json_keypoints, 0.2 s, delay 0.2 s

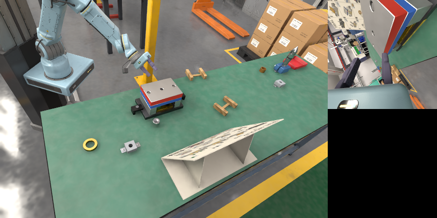R 653 -33 153, 81 -22 -55, -53 12 -84, 53. Camera 855 -786 765, -8 66 -74, 96 26 13
{"arm": {"points": [556.0, -5.7, 218.5, 672.5, -36.9, 183.8, 633.5, -28.4, 122.4]}}

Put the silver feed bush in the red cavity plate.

{"arm": {"points": [597.5, 6.0, 218.4, 719.4, -8.6, 192.6, 683.5, -12.5, 128.9]}}
